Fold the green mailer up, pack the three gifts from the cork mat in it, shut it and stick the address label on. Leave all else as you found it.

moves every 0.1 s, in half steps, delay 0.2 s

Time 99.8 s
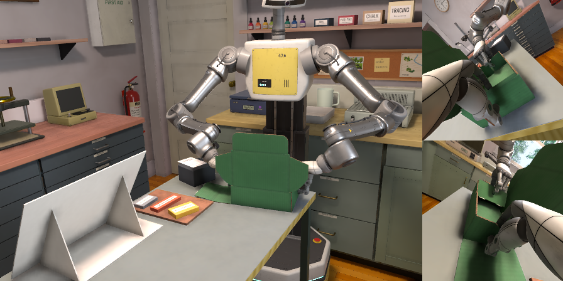C516 R517648583528596492574473438000t519545622i519561624m507549568r489546559e454598682 L566642560469595510588533466021t516474622i517423623m507453572r489457570e665588601

L488536505m500501517
L488540507
L490540506
Lm499497520
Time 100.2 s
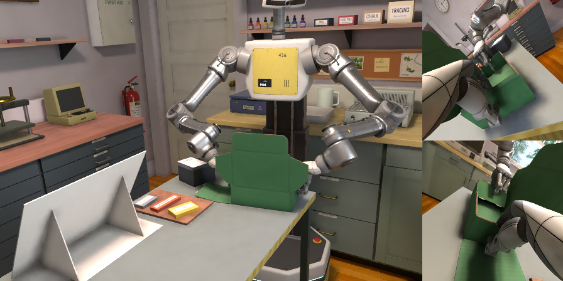C516 R517648583528596492573473438000t519545622i519561624m507549568r489546559e454598682 L565642560468594509588533466018t516474622i517425623m508455570r489457571e664588601

Lm498497521
Lm498496521
Li500499500m499495521
L499526502504500493500m499494521
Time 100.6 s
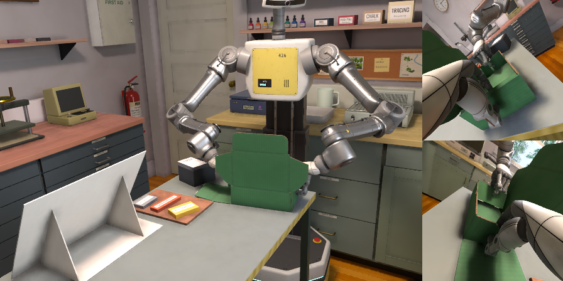C516 R517648583528596492573473438000t519545622i519561624m507549568r489546559e454598682 L564643560469595508588532466018t515475623i517425623m507456572r489457571e664588601

L504516499502500486500t500499499m499493522e497486487
L506508500501502482500m499493521
L507502498499502481500t500498500i500501500m500494514
L499506502495502474500t501496500i501505500m500497503
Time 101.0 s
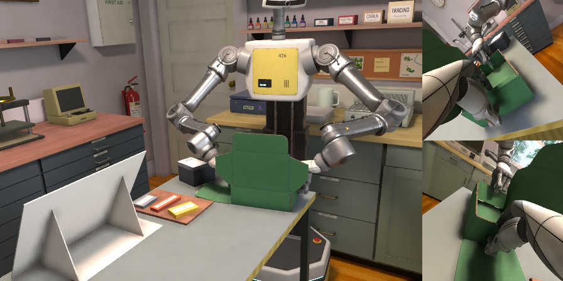C516 R517648583528596492574473438000t519545622i519561624m507549568r489546559e454598682 L566642560474596507590527466018t516474622i517424623m506456578r489457571e665586600

L493512504491500466500m500498498
L490516506490500462500t499500500i500501500
L492516506488500461500t500500501i500501500m500499501
L497514503489500466500m500500502
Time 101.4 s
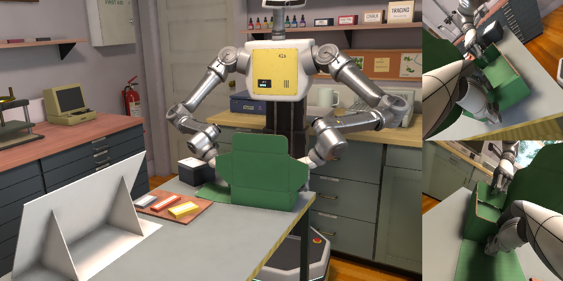C516 R517648583528596492574473438000t519545622i519561624m507549568r489546559e454598682 L566642559493600501593507465014t516471622i518427624m506453579r489457571e664581596

L500512500490500470500i500501500m500500502
L500510500491500473500
L499510502490500475500t500501499i499500500m500500502
L498508501490500476500t500502499i499499500
